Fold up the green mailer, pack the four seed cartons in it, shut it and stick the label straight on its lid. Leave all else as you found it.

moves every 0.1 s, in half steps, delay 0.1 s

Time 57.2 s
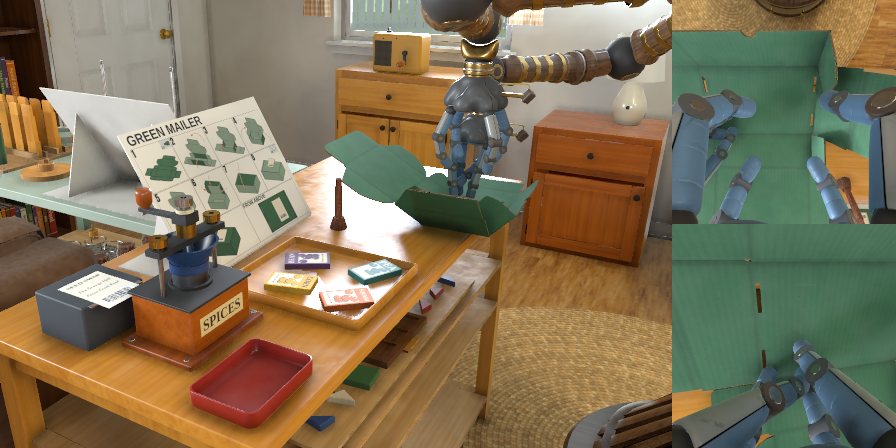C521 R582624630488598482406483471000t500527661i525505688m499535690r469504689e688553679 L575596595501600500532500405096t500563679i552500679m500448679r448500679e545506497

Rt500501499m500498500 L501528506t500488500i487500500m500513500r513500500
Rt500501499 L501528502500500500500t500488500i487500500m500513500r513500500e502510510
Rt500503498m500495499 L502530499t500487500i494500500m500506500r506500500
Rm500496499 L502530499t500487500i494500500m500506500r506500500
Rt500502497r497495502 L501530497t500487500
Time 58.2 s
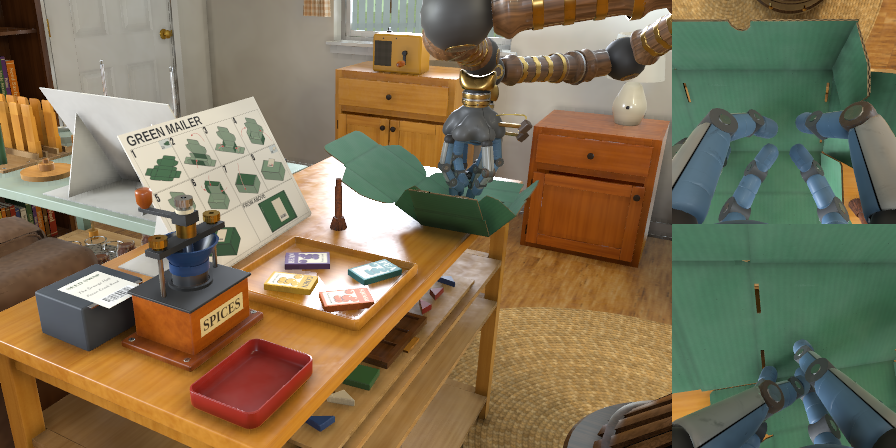C521 R582625630488598482406483471000t500527661i525505688m499535690r470504690e688553679 L575614596500600500531500405039t500532677i526500676m500474676r474500676e546515501

Rt500501499m500499500r493494502 L499548498t500502502i509500503m500491503r491500503e506524508
Rt500502499 L501550497m500487505
Rt500500501r492494501 L502548499
Rt500501500m500497500r492494501 L502544499
R505496497494498496500t500503497 L501538497
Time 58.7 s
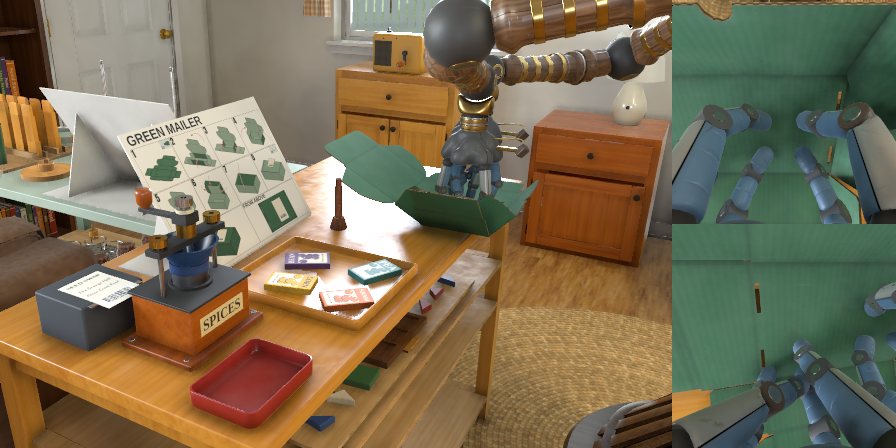C521 R582624630488598482406483471000t500527662i525505688m499536690r468504690e688553679 L576627596500600500531500405049t500534679i534500678m500466679r466500678e548523502

R509462505495496498500m500496499e503480512 L499528498t500501500
R512434521492492506500m500496499r496497501e525474521 L501524497
R519430540487484515500m500497499r503503499e558482524 L501524497t500501501
R522448551482478524500t500501499m500497499r506505499e581500517 Lt500501501m500499501
R524464560481474531500r506505499e591514506 Lt500497499i494500498m500505498r505499498
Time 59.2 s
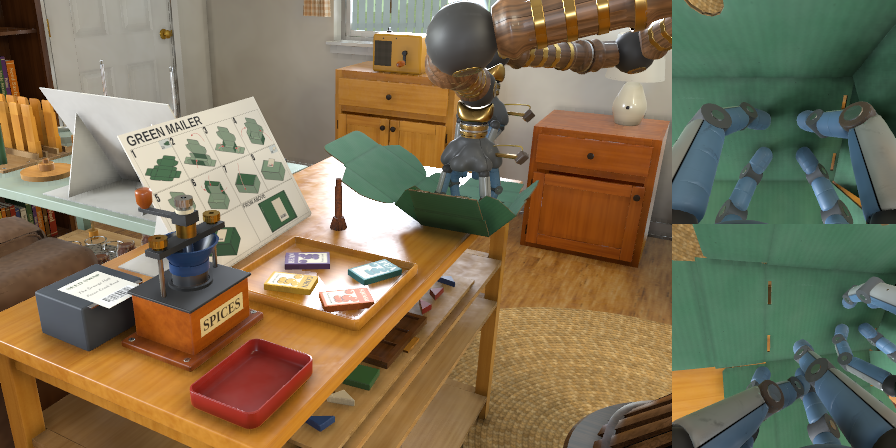C521 R586610637481594472412471463000t500527661i525505688m499536690r465501690e700549684 L575628596500600500532500405049t500534678i534500678m500466678r466501678e548523502

R524478560480470532500e590524495 Lt500493498i488500496m500511496r511499496
R524484560479470534500t500501499m500498500e578528487 Lt500490496i485500494m500514494r514499494
R521488559479470534500 Lt500490497i488500495m500513495r513500495
R521488559480470534500 Lt500504503i510500504m500490504r491500504
R523488558480470534500t500501499m500496499 Lt500509505
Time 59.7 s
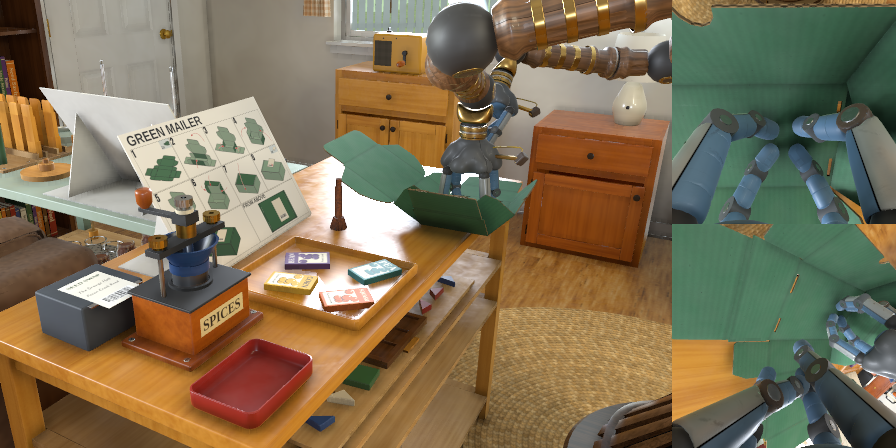C521 R592605653465578448439439450000t500527661i525505688m499536691r468503690e720557680 L576629596501600498532498405028t500526674i522500673m500479673r478500673e549524503

R520490546484474527500 Lt500513507
Lt500512506i511500505m500489505r489500505
R501500502t500501499 Lt500513506i511500505m500489505r489500505
L500502496500500500500t500514506i511499505m499489505r489500505
Lt500514506i512499505m499488505r488499505
